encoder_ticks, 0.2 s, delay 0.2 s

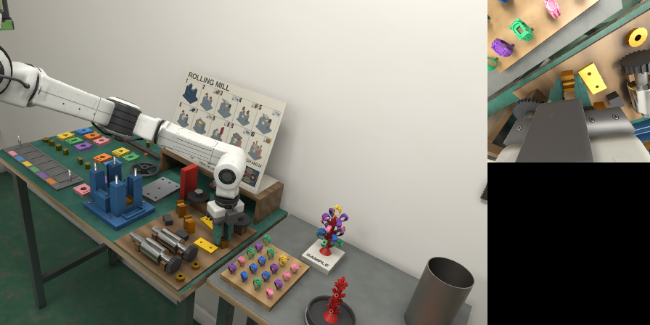R joints -14 61 90 66 -63 -79 48, 817 -233 33, 0 0 -100, -98 22 0, 24. Torso joints 565. Base. Camera 179 -851 741, 66 59 -46, 71 -70 12
1885,2744,3069,2798,1328,1153,2599,24,565,0,0,2048

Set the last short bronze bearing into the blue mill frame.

1880,2752,3066,2813,1324,1140,2599,0,565,0,0,2048
